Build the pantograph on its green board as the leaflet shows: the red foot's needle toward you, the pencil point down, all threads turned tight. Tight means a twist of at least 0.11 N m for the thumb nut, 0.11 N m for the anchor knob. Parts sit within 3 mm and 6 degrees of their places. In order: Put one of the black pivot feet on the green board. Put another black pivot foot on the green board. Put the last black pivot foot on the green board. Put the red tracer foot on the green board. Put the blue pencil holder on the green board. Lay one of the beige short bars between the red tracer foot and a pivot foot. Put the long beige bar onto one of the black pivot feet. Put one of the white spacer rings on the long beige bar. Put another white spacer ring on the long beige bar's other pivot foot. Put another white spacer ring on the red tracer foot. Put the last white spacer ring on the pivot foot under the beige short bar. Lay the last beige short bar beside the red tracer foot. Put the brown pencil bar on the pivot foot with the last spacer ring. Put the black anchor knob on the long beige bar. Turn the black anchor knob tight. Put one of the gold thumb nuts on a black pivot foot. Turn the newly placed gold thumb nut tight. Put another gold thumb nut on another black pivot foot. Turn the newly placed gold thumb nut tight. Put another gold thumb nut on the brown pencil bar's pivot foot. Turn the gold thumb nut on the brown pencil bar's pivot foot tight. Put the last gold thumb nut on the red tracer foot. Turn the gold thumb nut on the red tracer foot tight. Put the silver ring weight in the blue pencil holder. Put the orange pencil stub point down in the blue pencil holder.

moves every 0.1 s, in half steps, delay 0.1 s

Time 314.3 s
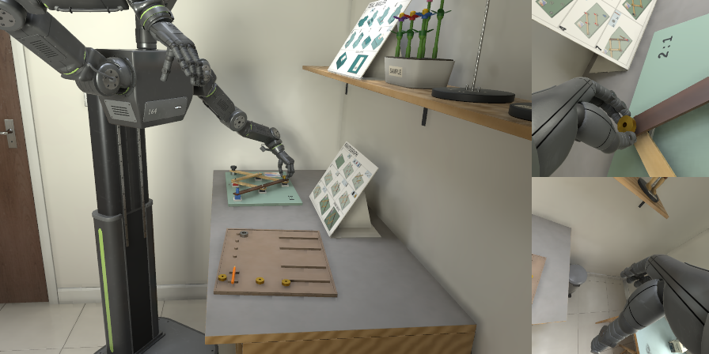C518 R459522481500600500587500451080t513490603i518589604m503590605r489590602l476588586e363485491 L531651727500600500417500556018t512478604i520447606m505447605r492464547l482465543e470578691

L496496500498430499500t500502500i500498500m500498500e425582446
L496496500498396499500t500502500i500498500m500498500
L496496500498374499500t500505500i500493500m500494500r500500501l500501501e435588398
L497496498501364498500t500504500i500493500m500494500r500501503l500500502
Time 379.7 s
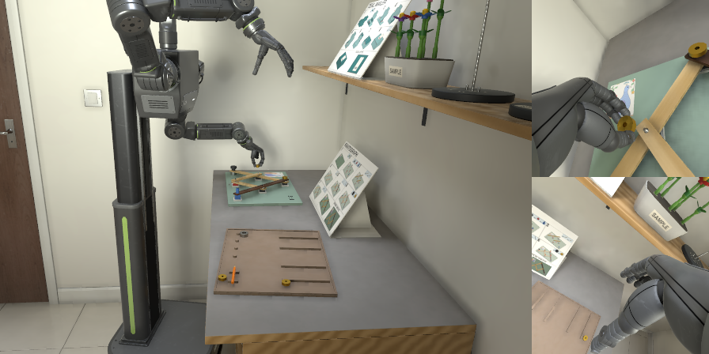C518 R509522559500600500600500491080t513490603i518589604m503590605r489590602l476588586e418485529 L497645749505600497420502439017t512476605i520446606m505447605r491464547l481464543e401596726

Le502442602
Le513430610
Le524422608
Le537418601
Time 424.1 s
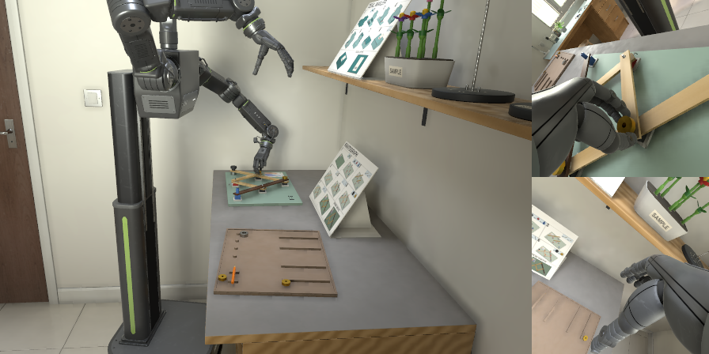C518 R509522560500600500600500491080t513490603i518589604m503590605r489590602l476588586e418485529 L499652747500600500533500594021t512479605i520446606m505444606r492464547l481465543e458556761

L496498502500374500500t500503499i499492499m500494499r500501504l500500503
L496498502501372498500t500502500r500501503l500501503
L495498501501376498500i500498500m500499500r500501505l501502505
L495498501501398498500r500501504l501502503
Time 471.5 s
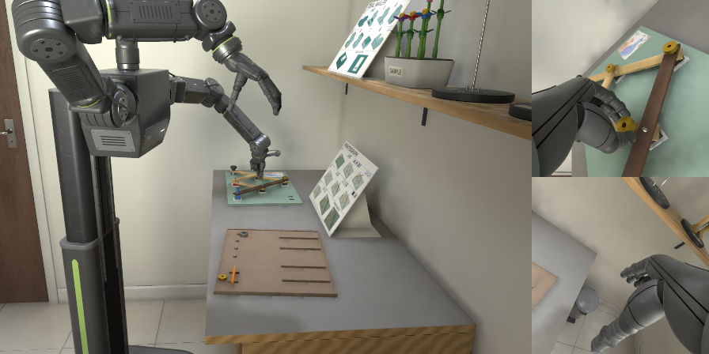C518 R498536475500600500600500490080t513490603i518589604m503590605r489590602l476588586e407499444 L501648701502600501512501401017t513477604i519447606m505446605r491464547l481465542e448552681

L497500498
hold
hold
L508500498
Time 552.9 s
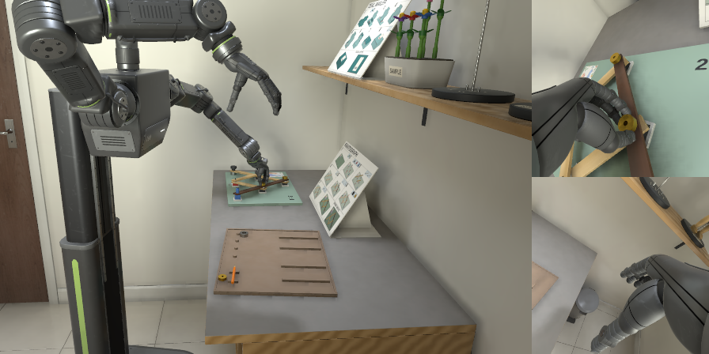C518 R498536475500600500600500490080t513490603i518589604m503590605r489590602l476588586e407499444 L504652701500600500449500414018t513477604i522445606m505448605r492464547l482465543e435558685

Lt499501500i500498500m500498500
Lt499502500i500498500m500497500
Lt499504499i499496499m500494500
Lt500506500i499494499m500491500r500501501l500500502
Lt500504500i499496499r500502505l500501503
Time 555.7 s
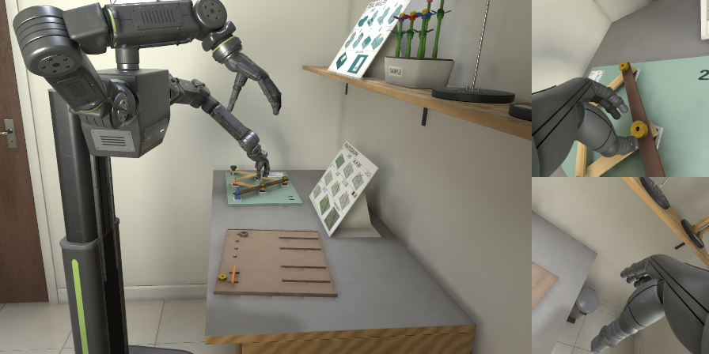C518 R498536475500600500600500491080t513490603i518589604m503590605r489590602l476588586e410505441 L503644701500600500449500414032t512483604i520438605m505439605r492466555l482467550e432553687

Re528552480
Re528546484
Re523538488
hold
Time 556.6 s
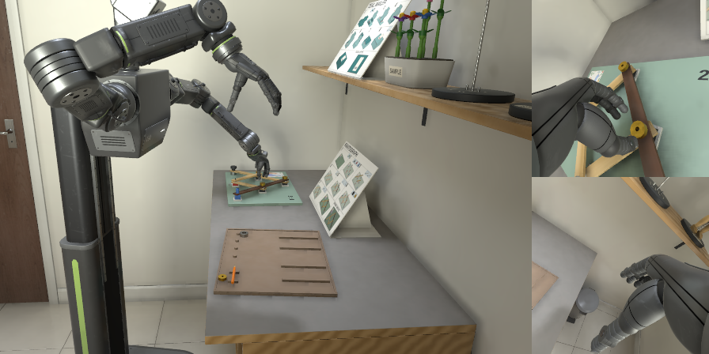C518 R498536475500600500600500490080t513490603i518589604m503590605r489590602l476588586e416518436 L503645701500600500449500414032t512483604i520438605m505439605r492466555l482467550e432553687

R484498456e476514493
Re487500499
R495500492
hold
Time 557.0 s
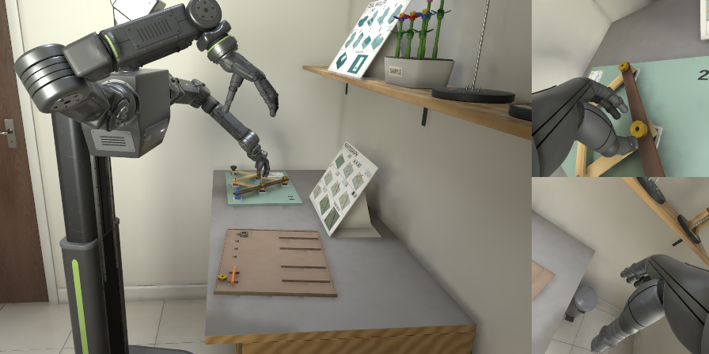C518 R496536469500600500600500491080t513490603i518589604m503590605r489590602l476588586e412520435 L503644701500600500449500414032t512483604i520438605m505439605r492466555l482467550e432553687

hold
B499499500
B493493500
B483483500
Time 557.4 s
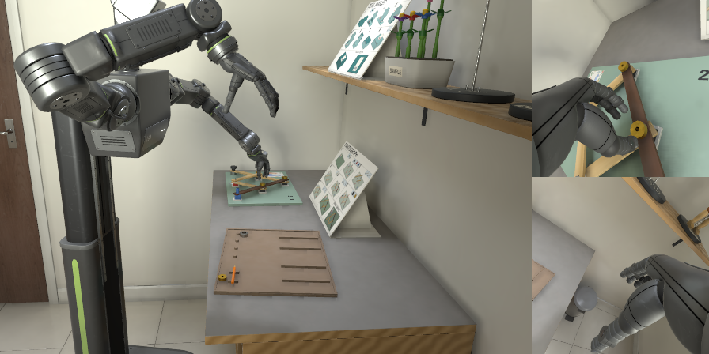C518 R497536469500600500600500490080t513490603i518589604m503590605r489590602l476588586e412519435 L503645701500600500449500414032t512483604i520438605m505439605r492466555l482467550e432553687

B472473501
B465467501
B464466500
B470470500
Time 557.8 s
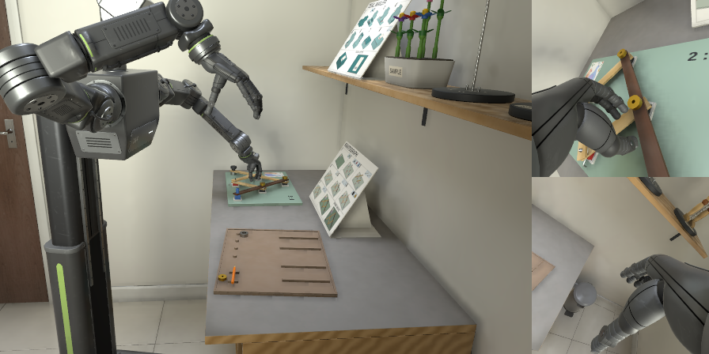C518 R482536458500600500600500491080t513490603i518589604m503590605r489590602l476588586e396520422 L489644690500600500449500414032t512483604i520438605m505439605r492466555l482467550e416553675

B480480500
hold
hold
hold
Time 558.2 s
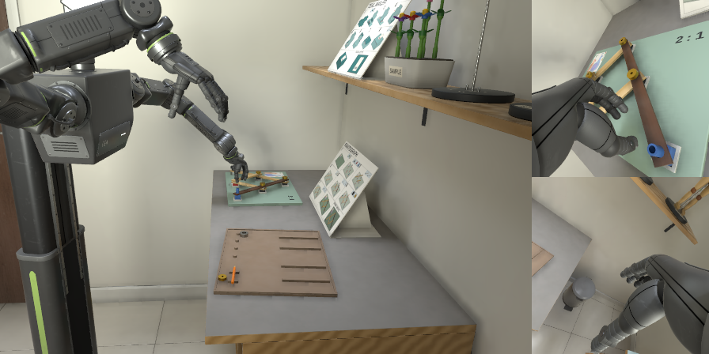C518 R474536450501600500600500491080t513490603i518589604m503590605r489590602l476588586e392519418 L481643683500600500449500414032t512483604i520438605m505439605r492466555l482467550e411554670

hold
hold
hold
hold
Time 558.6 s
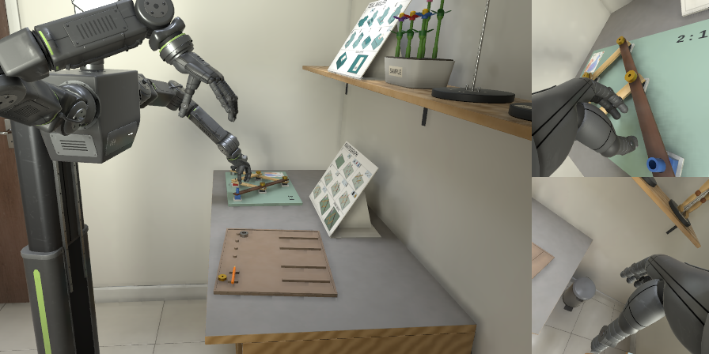C518 R476536452500600500600500491080t513490603i518589604m503590605r489590602l476588586e391520418 L482645684500600500449500414032t512483604i520438605m505439605r492466555l482467550e411553670

hold
hold
hold
hold
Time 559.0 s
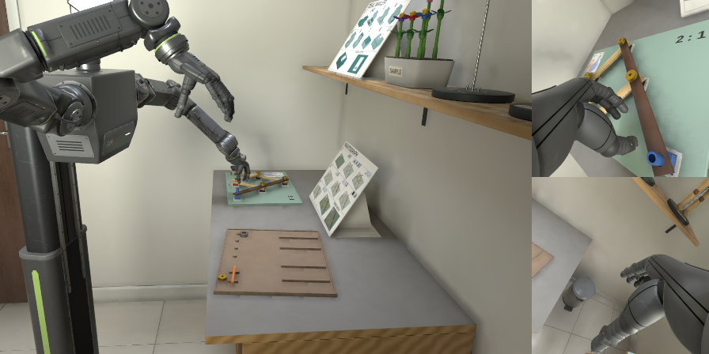C518 R475536452500600500600500491080t513490603i518589604m503590605r489590602l476588586e391519418 L482645684500600500449500414032t512483604i520438605m505439605r492466555l482467550e411553670

hold
L495498457500516500500t501501500i500499500m500499500
L496500414500532500500
L494504369500550500500
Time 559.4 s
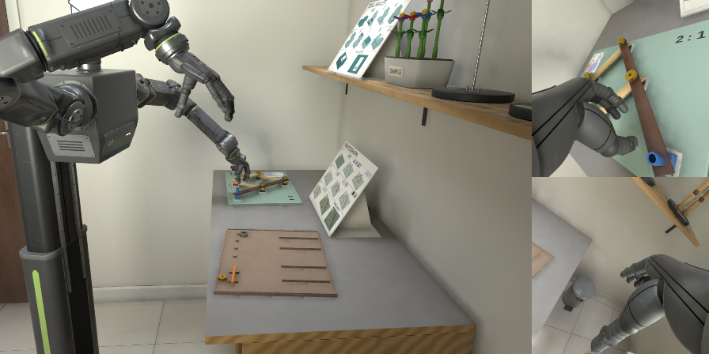C518 R475536452500600500600500491080t513490603i518589604m503590605r489590602l476588586e391520418 L482644682500600500447500415032t512483604i520438605m505438605r492466555l482467550e411553670

L493504347500560500500
L492504334500566500500
L490504329498568499500
L490502329498570499500
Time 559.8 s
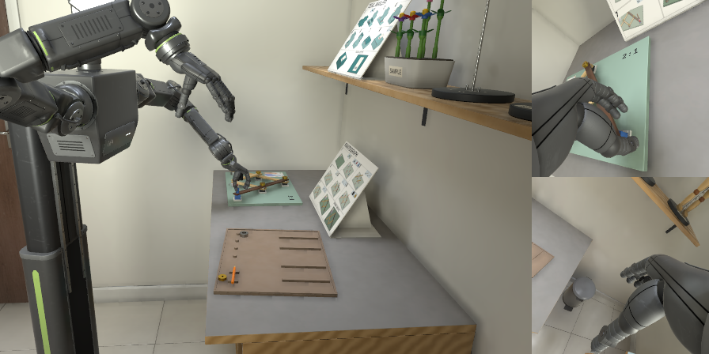C518 R475536452500600500600500491080t513490603i518589604m503590605r489590602l476588586e391519418 L482645657499600501422500438034t513484604i520437605m505438605r492466555l482467550e411554670

L490504329498574499500
L492504330497576501500
L492504330497580501500e540542475
L492504330500582500500e549546469
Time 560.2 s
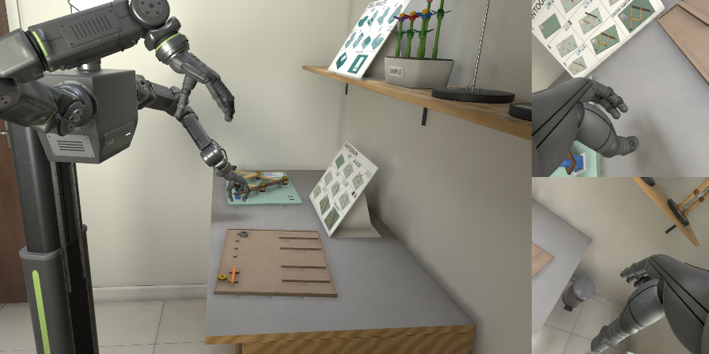C518 R475536452500600500600500491080t513490603i518589604m503590605r489590602l476588586e391519418 L481646627500600501403500478034t513484604i520437605m505438605r492466555l482467550e414560668

L492504330500582500500e557546462
L492504330498582499500e564548454
L492502330498584499500
L490502329498584499500
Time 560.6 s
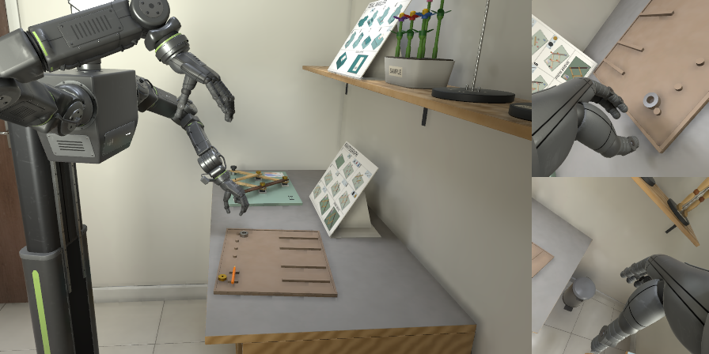C518 R475536452500600500600500491080t513490603i518589604m503590605r489590602l476588586e391520418 L480647593500600501406500533034t513484604i520437605m505438605r492466555l482467550e427571659

L490502329499584502500
L492504330499582502500e600520406
L494502331500580500500e605508390
L494502331498578499500e607496375
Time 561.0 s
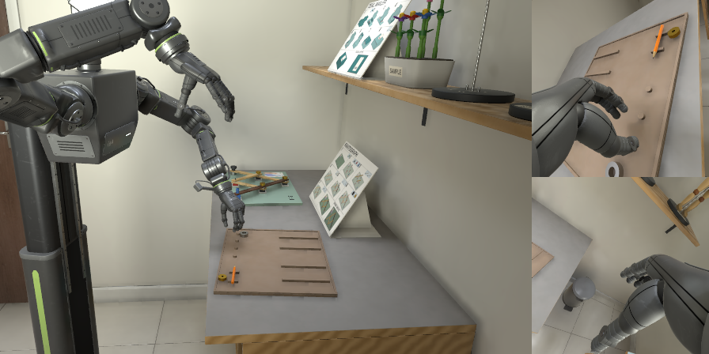C518 R475536452500600500600500491080t513490603i518589604m503590605r489590602l476588586e391520418 L479648566500600501430499571034t513484604i520437605m505438605r492466555l482467550e439575648

L491502332498574499500e603484359
L491502332500572500500e595472340
L492502337500568500500
L496508362498556499500
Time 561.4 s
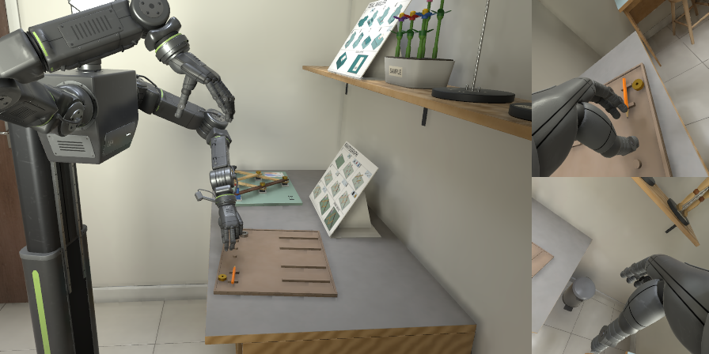C518 R475536452500600500600500491080t513490603i518589604m503590605r489590602l476588586e391520418 L478649536500600501469499595034t513484604i520437605m505438605r492466555l482467550e458574624

L496514397498542499500
L497512442498524499500
hold
L499500497
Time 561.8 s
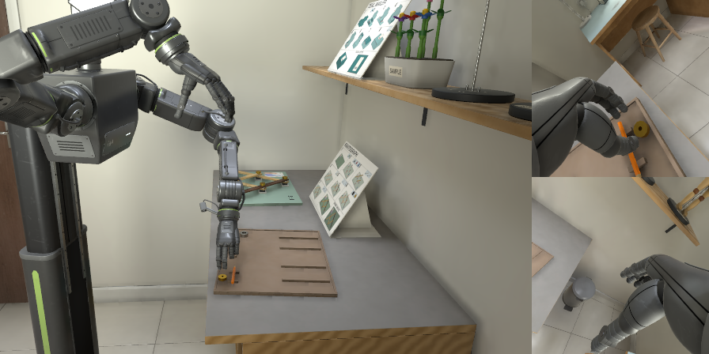C518 R475536451500600500600500491080t513490603i518589604m503590605r489590602l476588586e391519418 L478651515500600501498499600034t513484604i520437605m505438605r492466555l482467550e465571602

hold
hold
L496518502500500500500
L495534504
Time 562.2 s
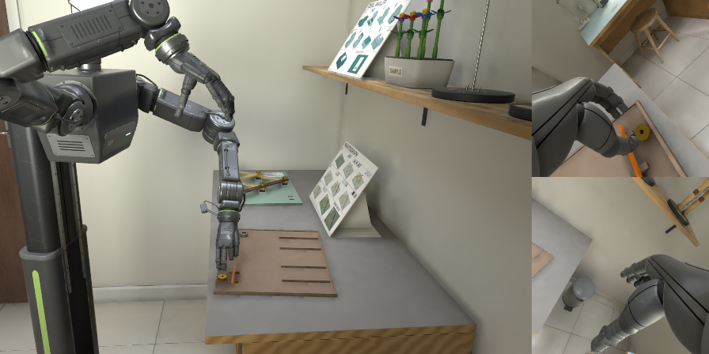C518 R475536452500600500600500491080t513490603i518589604m503590605r489590602l476588586e391519418 L478651515500600500499500600034t513484604i520437605m505438605r492466555l482467550e465571601

L495544504
L497540505
L498532503
L498526503
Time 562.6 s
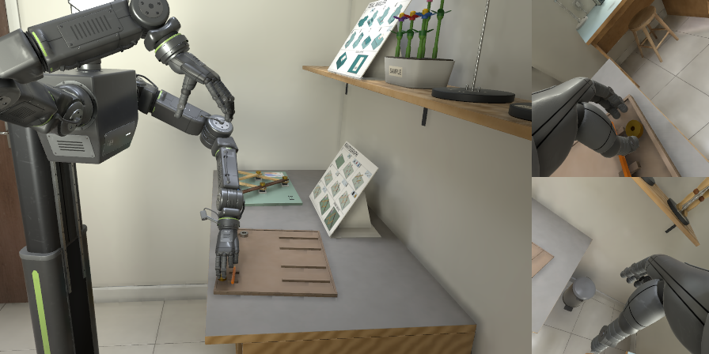C518 R475536451500600500600500491080t513490603i518589604m503590605r489590602l476588586e391519418 L477658515500600500499500600034t513484604i520437605m505438605r492466555l482467550e463576599

L496516502500500500500e496508491
Le500502493
hold
hold
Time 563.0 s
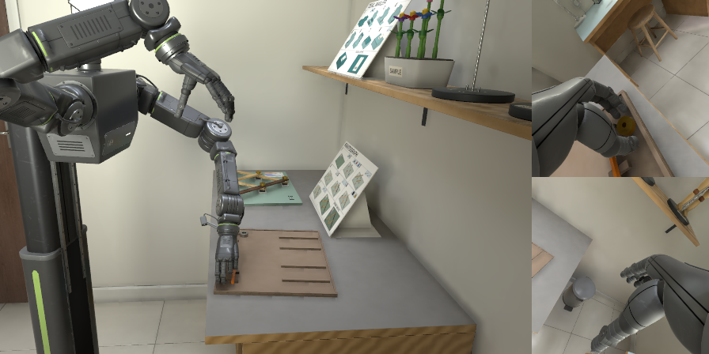C518 R475536452500600500600500491080t513490603i518589604m503590605r489590602l476588586e391519418 L477662515500600500499500600034t513484604i520437605m505438605r492466555l482467550e462578598

hold
hold
hold
L498498503
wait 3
Lt500495500i500505500m500505500
hold
Li500505500m500505500
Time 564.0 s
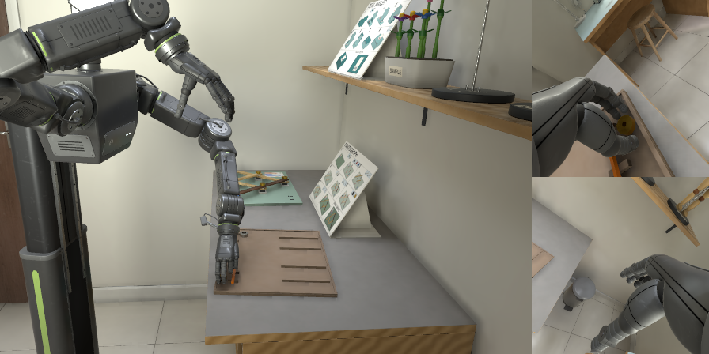C518 R475536452500600500600500491080t513490603i518589604m503590605r489590602l476588586e391519418 L477662515500600500499500600029t513482604i520440605m505440605r492466555l482467550e462577598

Lt500496500i500505500m500505500
Li500505500m500505500
Lt500497500i500505500m500505500
Lt499501500i500506500m501500500
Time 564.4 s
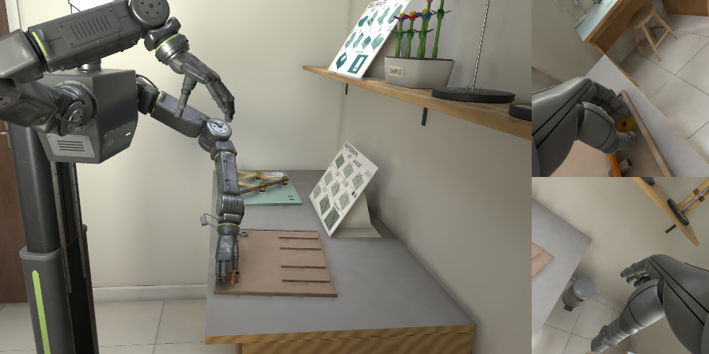C518 R475536452500600500600500491080t513490603i518589604m503590605r489590602l476588586e391519418 L477662515500600500499500600020t513479605i520446606m505446605r492466555l482467550e462577598

Lt500496499i499502499m500501499
Lt501490497i499503498m500503498r500500499l501500499
Lt502485496i499504498m500506498r500500497l501500498
L499490502t501489498i499504499m500504499
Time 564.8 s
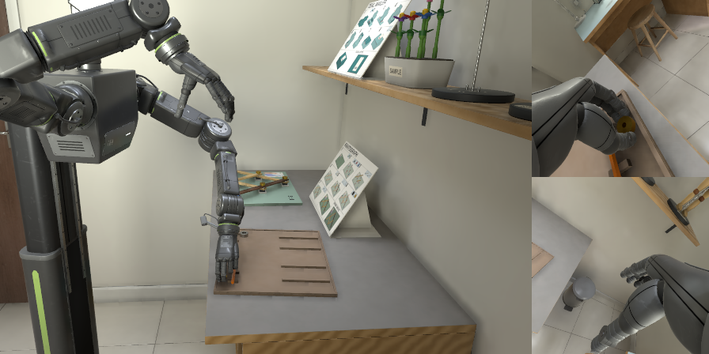C518 R475536452500600500600500491080t513490603i518589604m503590605r489590602l476588586e391519418 L477662515500600500499500600018t513477604i520447605m505446605r492466554l482467549e462578598

L499474502m500505499l500500498
L499456502t501491498i499505499m499505498r500500498l500500498
L496442502r500500498
L496448502
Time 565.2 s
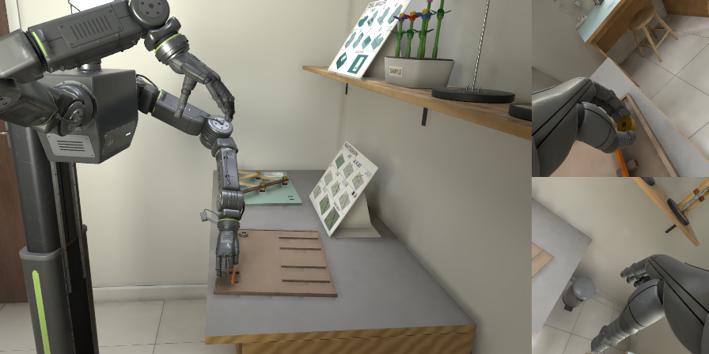C518 R475536452500600500600500491080t513490603i518589604m503590605r489590602l476588586e391519418 L478657515500600500499500600018t513477604i520446605m505446605r492466552l482467547e463575599

L496468502m500505498r500500498l500499498
hold
hold
Lr500499498l500499498
